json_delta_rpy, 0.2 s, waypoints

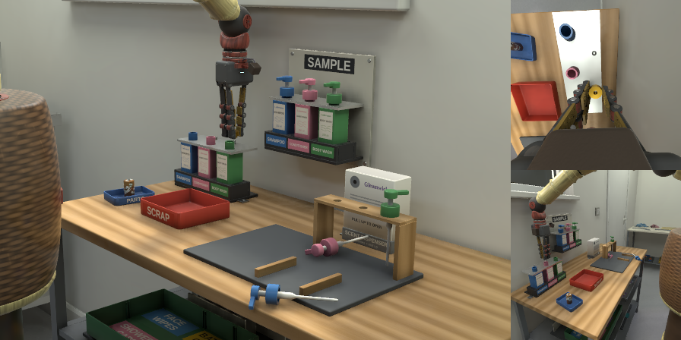R 744 387 166, 0 1 -100, 96 26 0, 25. Base. Camera -69 -1326 517, 44 87 -23, 89 -45 1

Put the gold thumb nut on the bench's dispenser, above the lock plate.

{"arm": {"position": {"x": 0.6, "y": -0.7, "z": -2.9}, "rotation": {"roll": -0.6, "pitch": 0.1, "yaw": 0.0}, "grip": 0.12}, "base": {"forward": -0.1, "left": 0.0, "turn_left": 0.0}}
